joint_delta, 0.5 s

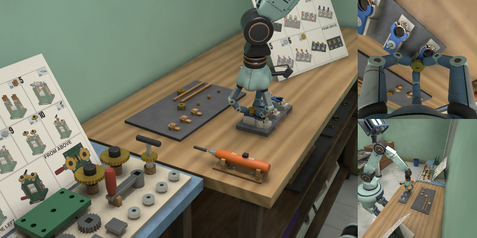R joints -19 20 116 -17 37 -64, 392 110 48, 3 -12 -99, -11 99 -12, 27, tips 0 -21 132, 18 11 132, -20 9 132. Torso joints 225. Base. Camera -14 1125 584, 48 -75 -46, -85 -53 -2

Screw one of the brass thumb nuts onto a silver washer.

R500500499502501149480t500508497i492494496m513496495 B500500500
